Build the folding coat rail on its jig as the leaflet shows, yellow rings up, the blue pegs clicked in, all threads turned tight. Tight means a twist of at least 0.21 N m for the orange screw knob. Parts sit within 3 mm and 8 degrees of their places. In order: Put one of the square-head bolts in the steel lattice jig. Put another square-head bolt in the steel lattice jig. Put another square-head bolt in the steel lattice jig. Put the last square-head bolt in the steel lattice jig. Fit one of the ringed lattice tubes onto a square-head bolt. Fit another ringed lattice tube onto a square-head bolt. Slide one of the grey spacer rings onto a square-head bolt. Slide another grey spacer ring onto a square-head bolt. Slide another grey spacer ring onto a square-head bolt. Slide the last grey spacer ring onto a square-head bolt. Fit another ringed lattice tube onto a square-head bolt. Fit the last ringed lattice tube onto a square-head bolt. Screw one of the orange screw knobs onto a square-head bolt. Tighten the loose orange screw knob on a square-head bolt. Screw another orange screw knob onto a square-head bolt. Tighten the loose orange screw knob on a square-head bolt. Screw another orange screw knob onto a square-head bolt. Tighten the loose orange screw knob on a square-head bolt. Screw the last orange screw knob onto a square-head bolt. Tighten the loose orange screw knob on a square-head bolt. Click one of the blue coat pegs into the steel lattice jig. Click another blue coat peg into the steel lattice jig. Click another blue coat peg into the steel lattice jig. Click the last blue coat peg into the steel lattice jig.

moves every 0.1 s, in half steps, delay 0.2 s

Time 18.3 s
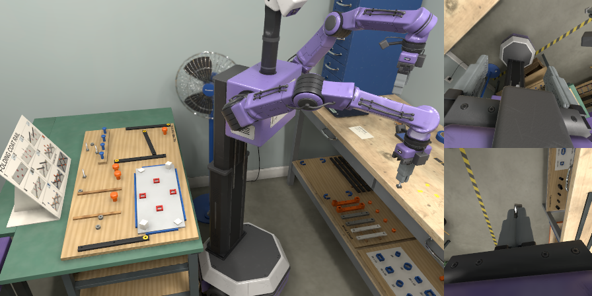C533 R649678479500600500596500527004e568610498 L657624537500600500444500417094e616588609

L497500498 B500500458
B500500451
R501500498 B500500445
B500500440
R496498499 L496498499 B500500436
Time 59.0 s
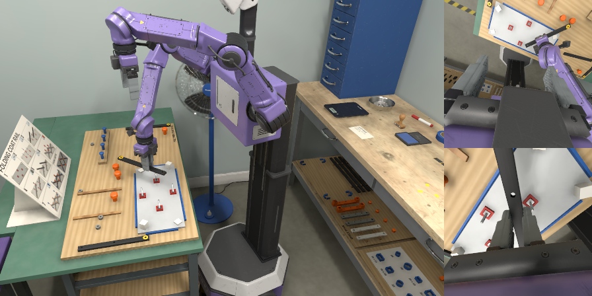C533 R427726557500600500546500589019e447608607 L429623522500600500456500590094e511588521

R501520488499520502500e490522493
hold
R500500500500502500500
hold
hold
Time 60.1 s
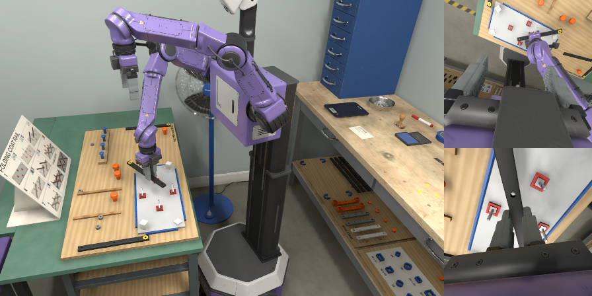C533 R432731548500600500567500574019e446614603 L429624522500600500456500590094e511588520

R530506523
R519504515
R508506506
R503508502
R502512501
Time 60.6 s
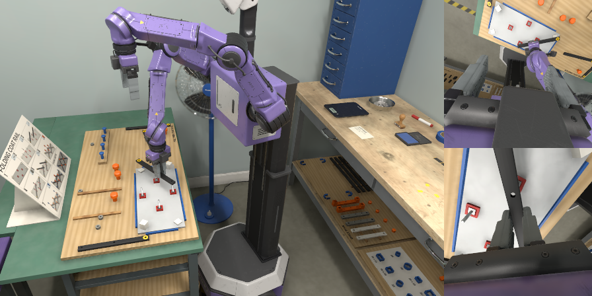C533 R440733554500600499567501574019e448610604 L429623522500600500456500590094e511588520

R500512500
R500512500
R500512500
hold
R500508500
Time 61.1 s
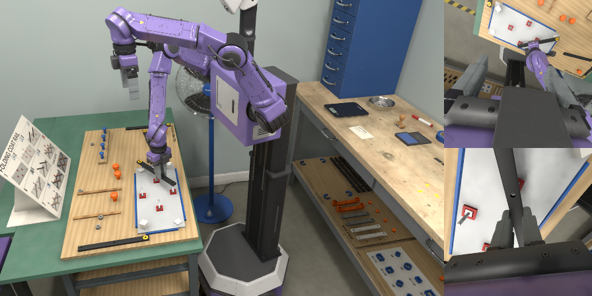C533 R441735555500600500567500574019e448611602 L429623522500600500456500590094e511588520

hold
hold
hold
R500516500
R500526500
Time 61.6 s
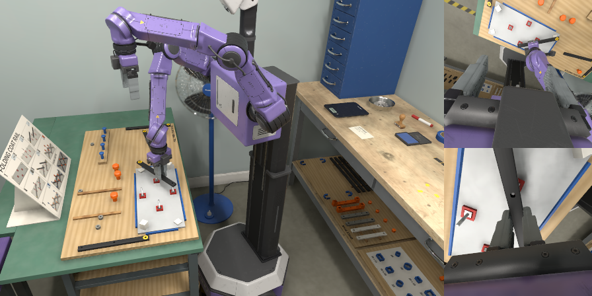C533 R441735555499600500567501574019e448611602 L429623522500600500456500590094e511588520

R499534502
R500536500
R500536500
R502534501e488528493
R500528500
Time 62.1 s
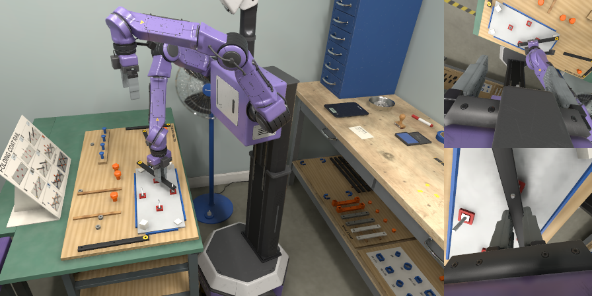C533 R440739555500600500567501574019e447614600 L429623522500600500456500590094e511588520

R502528501
R501526498
R500522500
hold
hold
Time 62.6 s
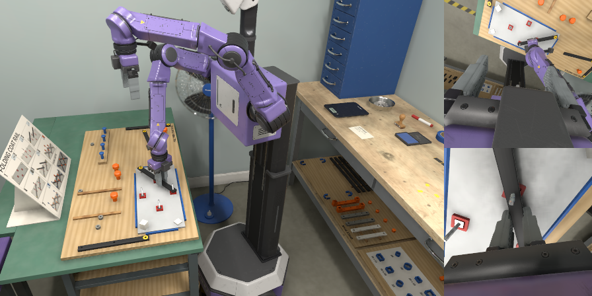C533 R441744555499600500567501574019e446618599 L429623522500600500456500590094e511588520

hold
R500514500
hold
hold
R500508500
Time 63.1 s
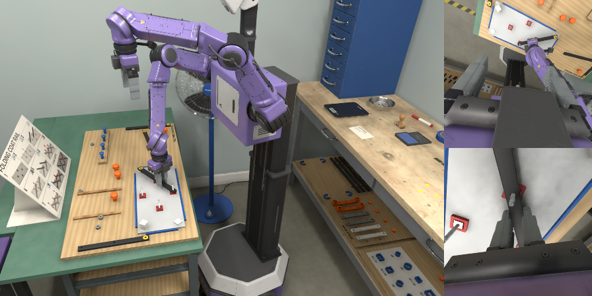C533 R441745555500600500567501574019e446619599 L430623522500600500456500590094e511588520

R500502500500500500519
hold
hold
hold
R502496501
R500484500
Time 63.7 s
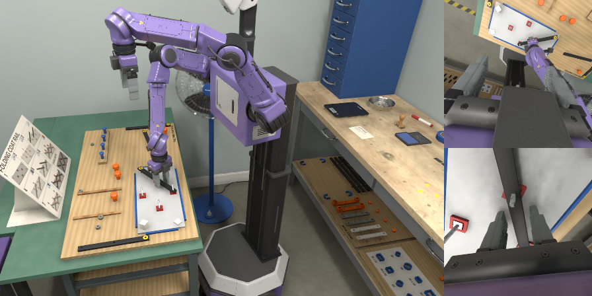C533 R441745555500600500567500574038e446619599 L429624521500600500456500590094e511588520

R500468500
R500444500
R500426507
R487422540500494500500
R471436581501488498500
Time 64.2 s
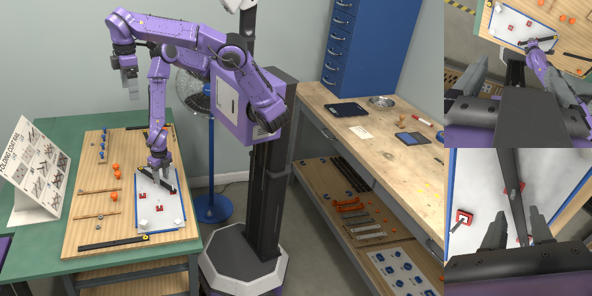C533 R441738555500600499567501574038e446615601 L429623522500600500456500590094e511588521

R456462620501482498500
R448484639501478498500e478466601
R445498650500476500500
R445502650500474500500
R448502649502472501500
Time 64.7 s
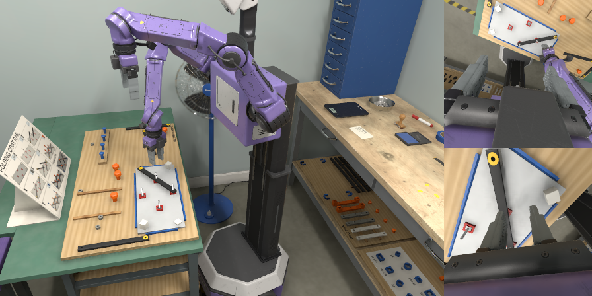C533 R432728576500600499558501582038e443604620 L429623522500600500456500590094e511588520

R445502650502468501500
R446502653503468500500e500500618
R444502651503468500500
R446502653503466500500
R444502651502466501500
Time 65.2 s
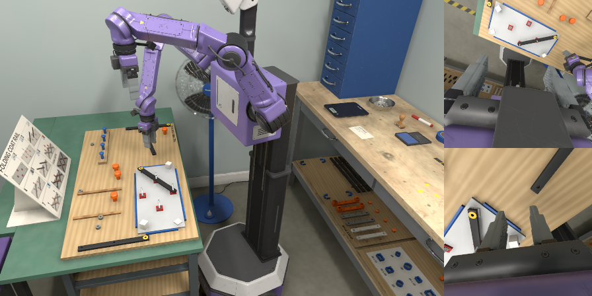C533 R420728609500600499538501593038e440601647 L429623522500600500456500590094e511588520

R446502653502466501500e530520612
R446502653502466501500e534522600
R445500654502466501500
R443502653503468502500
R443506653504470501500
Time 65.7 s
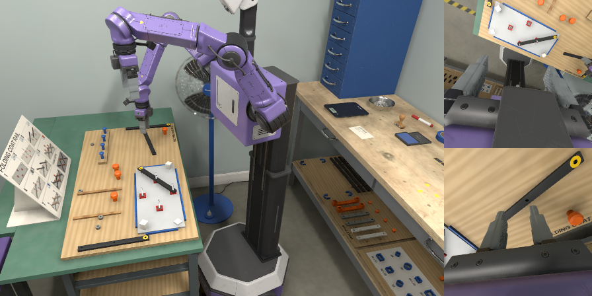C533 R408728642500600498512502599038e445605673 L429623522500600500456500590094e511588520

R445514650504472501500
R452528632503474500500
R462542609502476501500
R474550573502478501500
R484548543502482501500
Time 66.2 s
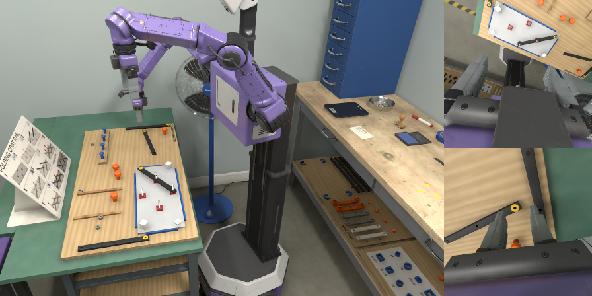C533 R396731673500600499490501599038e452615690 L429623522500600500456500590094e511588520

R493532520502488501500
hold
hold
hold
hold
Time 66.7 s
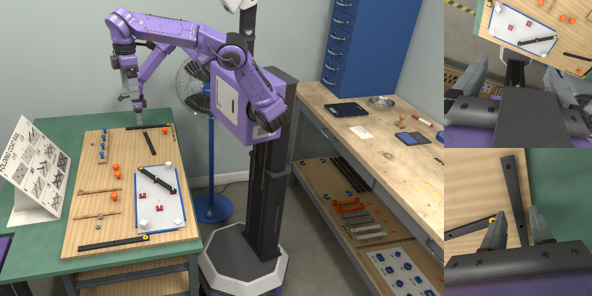C533 R393739681500600499479501598038e450624695 L429623522500600500456500590094e511588520

R500510500
R500522500e489510494
R501536498e484520495
R501542498e484528498
R502538497e489528501
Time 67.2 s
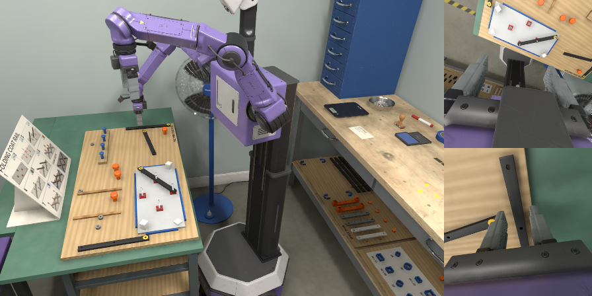C533 R393741681500600499479501598038e450625694 L429623522500600500456500590094e511588520

R503528500502500501500e493522502
R500514500
hold
hold
R501500498500500500462
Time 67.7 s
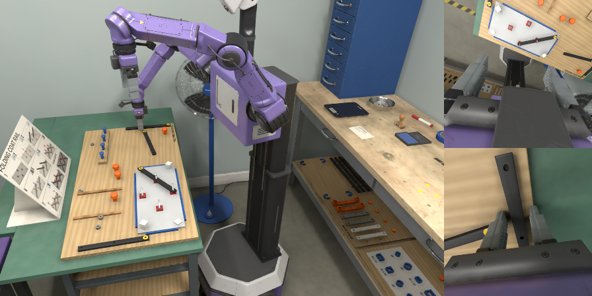C533 R393748681500600500479500598038e447630694 L429623522500600500456500590094e511588520

hold
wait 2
R500498500
R500486500
R500468500
R500440500
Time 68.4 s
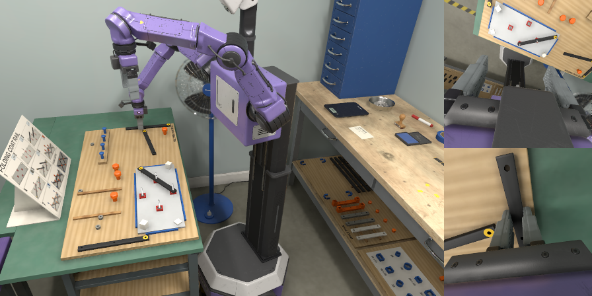C533 R393748681500600500479500598019e447630694 L429623522500600500456500590094e511588520

R503418500
R501410498e519428479
R503416500e513428467
R500446500e505450471
R500474500
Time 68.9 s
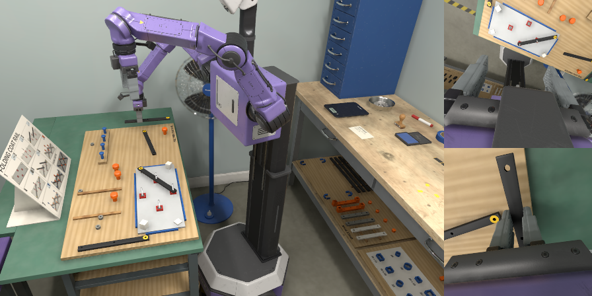C533 R393735681499600500479500598019e451620693 L429623522500600500456500590094e511588520

hold
hold
hold
B500500501
B500500507
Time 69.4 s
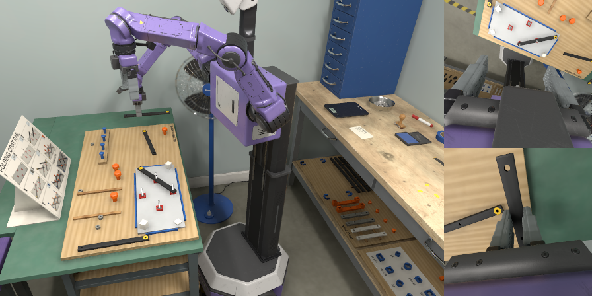C533 R393728681500600500479500598019e452613690 L429623522500600500456500590094e511588520

B500500519
R500498497 B500500533
R498498496 L501500496 B500500546
R499498494 B500500558
L503500492 B500500567
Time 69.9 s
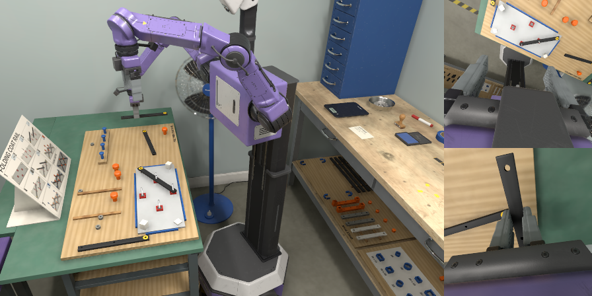C533 R390728674500600500475500597019e448613686 L433623517500600500452500588094e514588519

R501498496 L504500495 B500500574
B500500578
B500500580
B500500579
B500500575
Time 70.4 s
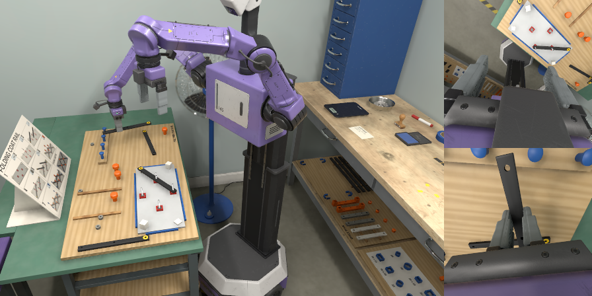C533 R375728636500600500452500588019e429614661 L455623493500600500433500574094e533588516

B500500569
B500500561
B500500551
R500500503 B500500539
B500500525
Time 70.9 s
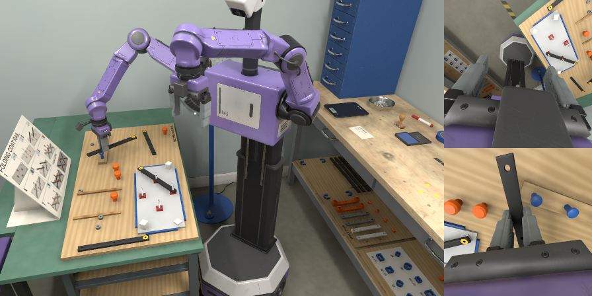C533 R370728592500600500431500573019e415614631 L484623475500600500416500554094e554588517

R499500504 L498500503 B500500511
R498500506 L496500505
hold
hold
hold
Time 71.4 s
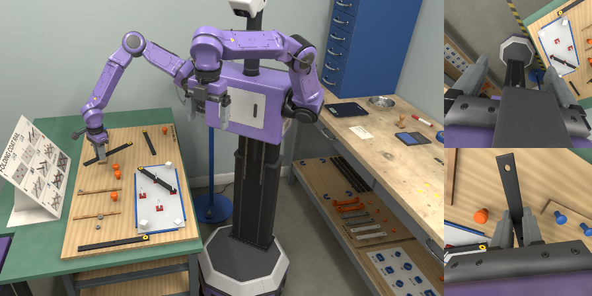C533 R371728579500600500426500567019e413614621 L494624471500600500412500547094e560588519

L502500497
hold
hold
hold
R505490494500512500500e505486486
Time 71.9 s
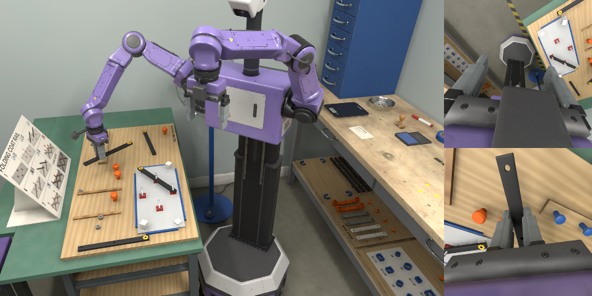C533 R371728580500600500426500567019e413614621 L493623472500600500412500547094e560588519

R514480485500526500500e512470471
R528476466500540500500e516464457
R547482448501546498500
R564490423500554500500
R579496407500558500500
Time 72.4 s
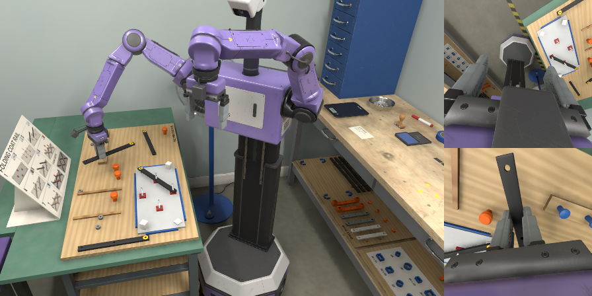C533 R372726577500600500435500576019e415610617 L493623472500600500412500547094e560588519

R586498397500562500500
R592498394500564497500
R593498392498568499500
R591498391498568499500
R591500391498568499500
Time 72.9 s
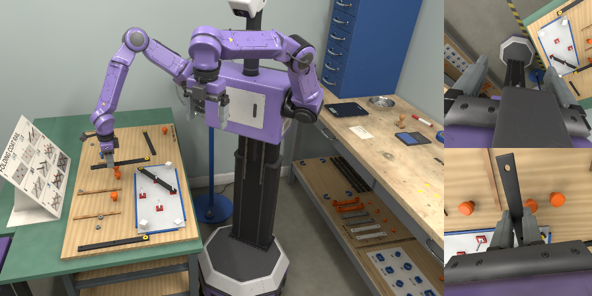C533 R389725557499600500475500597019e419603600 L493623472500600500412500547094e560588519

R591498391498568499500e541498413
R590500393498566499500e538504421
R588500396498564499500e532510432
R575508409498558499500e526518439
R560516425498554499500e517524448
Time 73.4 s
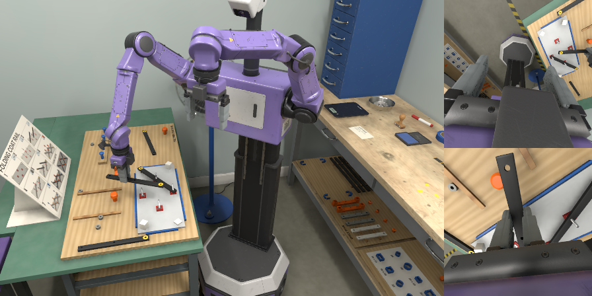C533 R410725533500600500528500596019e429602579 L493624472500600500412500547094e560588519

R539526452498546499500e510526460
R521528473498540499500e501524473
R506520489e497516488
R501508496500512500500e496508495
R500500500
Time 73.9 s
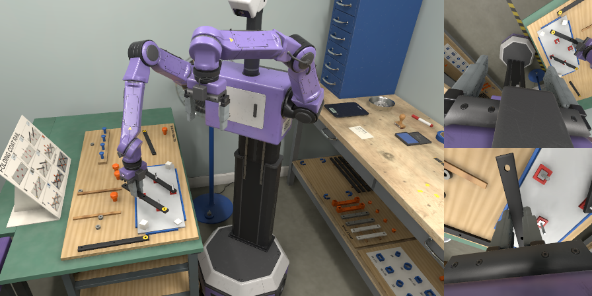C533 R423729518500600500564500577019e433606567 L493624471500600500412500547094e560588519

hold
hold
R509502505
R518504509
R537506518
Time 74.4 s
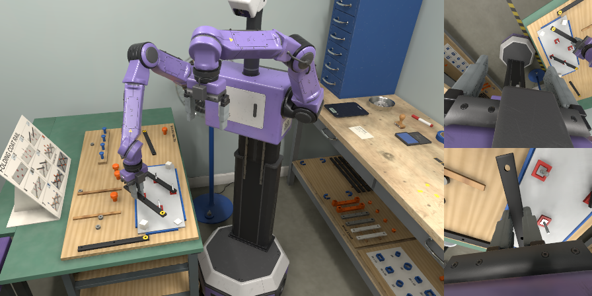C533 R423730518500600500568500574019e433607566 L493623472500600500412500547094e560588519

R547508524
R552508525498498499500
R546506523
R535504517
R521504511
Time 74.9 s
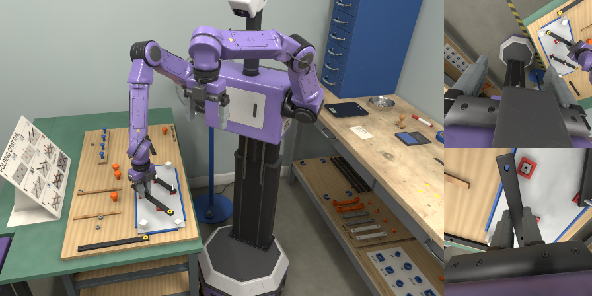C533 R431732522500600500567500574019e436605565 L493623472500600500412500547094e560588519

R509506505
R503510502
R500512500
R500512500
R500512500
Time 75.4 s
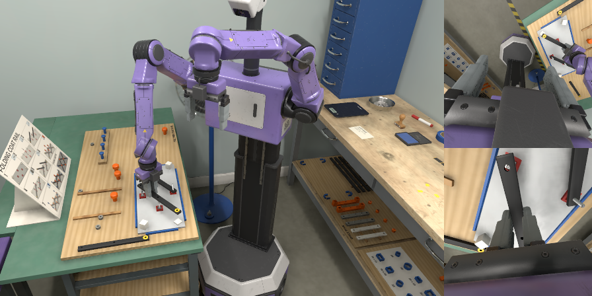C533 R436733524501600500567500574019e438604564 L493624472500600500412500547094e560588519

R500512500
R500512500
hold
hold
hold
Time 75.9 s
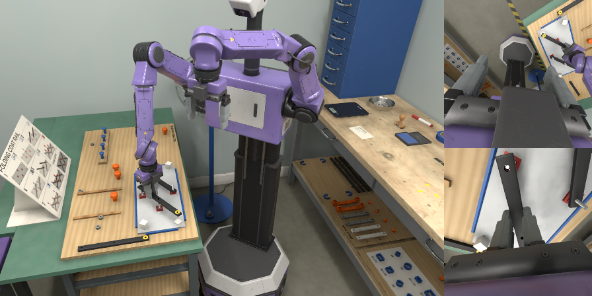C533 R436735524501600499567500574019e438606563 L493623472500600500412500547094e560588519

hold
R499514502502500501500
R500524500
R500534500e496524482
R500536500e491528485
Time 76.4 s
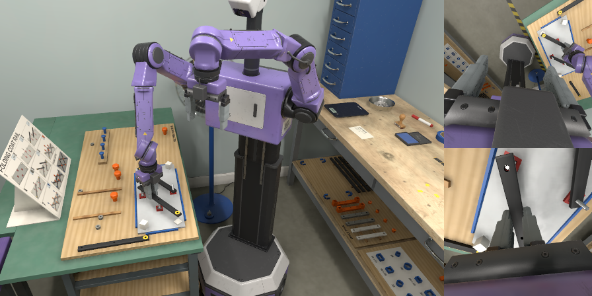C533 R436736524501600499567500574019e438606563 L493623472500600500412500547094e560588519

R499536502e491526485
R499532502e491524488
R500530500e497524485
R500526500
R500530500
